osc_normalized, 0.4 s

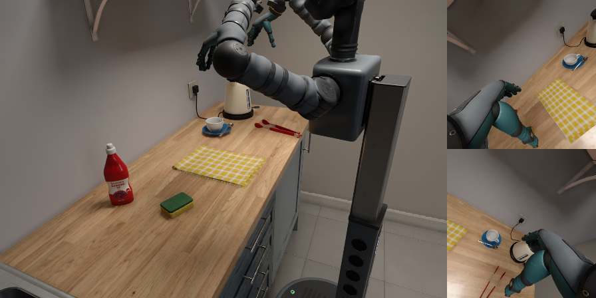R 476 -268 432, 0 0 -100, 100 0 0, 96, tips 15 -12 123, 21 106 124, 4 106 125, -13 107 122, -28 104 102. L 385 158 425, 0 0 -100, -100 0 0, 96, tips 15 12 123, 21 -106 124, 4 -106 125, -13 -107 122, -28 -104 102. Camera -202 962 639, 53 -72 -45, -82 -58 -4

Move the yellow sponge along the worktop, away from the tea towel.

[-0.003, -0.002, -0.001, 0.000, 0.000, 0.000, -1.00, 0.000, 0.000, 0.000, 0.000, 0.000, 0.000, 0.000, 0.000, 0.000, 0.000, 0.000, 0.000, 0.000, 0.000, 0.000, 0.014, 0.117, -0.172, 0.003, 0.004, -0.026, -0.69, 0.001, -0.072, 0.014, -0.001, 0.053, 0.012, 0.000, 0.043, 0.000, 0.000, 0.048, 0.000, 0.000, 0.025, 0.015]
